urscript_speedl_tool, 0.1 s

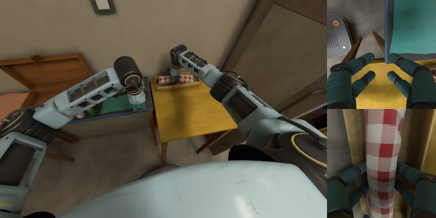R 66 524 591, -5 97 25, 18 25 -95, 41, tips 18 -28 130, 19 30 131, -19 29 131, -19 -28 131. L -111 428 303, -3 98 17, -16 -18 97, 23, tips 18 19 131, 19 -19 131, -19 -19 131, -19 19 131. Base. Camera 568, 0 84 54, 100 0 0

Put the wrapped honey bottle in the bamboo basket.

speedl(in_tool([0.003, -0.015, 0.039, 0.00, 0.00, 0.00]), a=5) # right
rq_move(195) # right
set_thumb([0.000, 0.000, 0.000]) # right
set_index([0.000, 0.000, 0.000]) # right
set_middle([0.000, 0.000, 0.000]) # right
set_ring([0.000, 0.000, 0.000]) # right
speedl(in_tool([0.000, 0.000, 0.000, 0.00, 0.00, 0.00]), a=5) # left
rq_move(204) # left
set_thumb([0.000, 0.000, 0.000]) # left
set_index([0.000, 0.000, 0.000]) # left
set_middle([0.000, 0.000, 0.000]) # left
set_ring([0.000, 0.000, 0.000]) # left
set_base([0.000, 0.000, 0.00])
